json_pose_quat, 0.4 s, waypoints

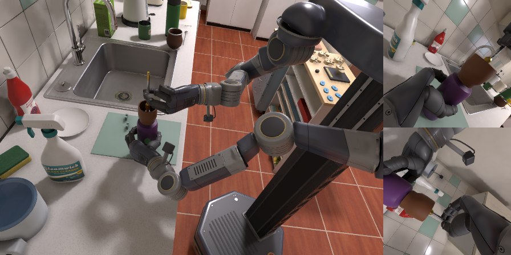R 480 -287 267, 64 -76 -2, 76 64 3, 2, tips 15 37 124, 24 54 125, 7 54 125, -10 43 56, -22 41 51. L 485 -288 93, -49 -84 -24, -86 51 0, 60, tips 15 -8 124, 24 -83 125, 7 -83 125, -10 -43 56, -22 -42 51. Base. Camera 661 214 720, -39 -56 -73, -89 43 14
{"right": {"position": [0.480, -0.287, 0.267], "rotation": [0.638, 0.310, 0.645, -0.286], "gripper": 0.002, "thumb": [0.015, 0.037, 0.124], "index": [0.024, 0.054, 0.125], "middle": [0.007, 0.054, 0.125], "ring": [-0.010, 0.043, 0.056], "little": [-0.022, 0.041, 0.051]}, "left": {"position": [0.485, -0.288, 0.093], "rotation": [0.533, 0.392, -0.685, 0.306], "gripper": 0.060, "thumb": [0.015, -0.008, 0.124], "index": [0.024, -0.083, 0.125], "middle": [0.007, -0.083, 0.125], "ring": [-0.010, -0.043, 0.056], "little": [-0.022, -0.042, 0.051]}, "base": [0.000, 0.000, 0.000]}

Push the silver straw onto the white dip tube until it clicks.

{"right": {"gripper": 0.011, "thumb": [0.015, 0.032, 0.124], "index": [0.024, 0.058, 0.126], "middle": [0.007, 0.059, 0.125], "little": [-0.021, 0.041, 0.052]}, "left": {"gripper": 0.045, "thumb": [0.017, -0.041, 0.119], "index": [0.023, -0.066, 0.123], "middle": [0.007, -0.068, 0.122], "ring": [-0.010, -0.042, 0.056], "little": [-0.021, -0.041, 0.051]}}
